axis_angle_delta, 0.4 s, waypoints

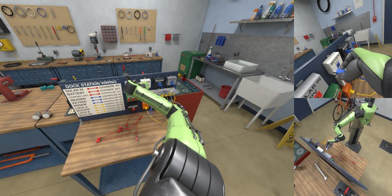R 469 -631 362, 59 -52 -61, -62 -78 6, 3, tips 17 35 124, 16 60 125, 6 45 62, -10 43 55. Base. Head -60 36. Camera 95 -77 734, 41 -70 -58, -86 -50 0

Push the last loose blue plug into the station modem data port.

position: -2.7 -4.3 -2.3; rotation: 0.62 0.45 -0.64 17.6; gripper: 0.0; thumb: 0.5 4.2 -2.4; index: 0.9 -4.1 -2.6; middle: 0.0 0.0 0.0; ring: 0.0 -0.1 0.1
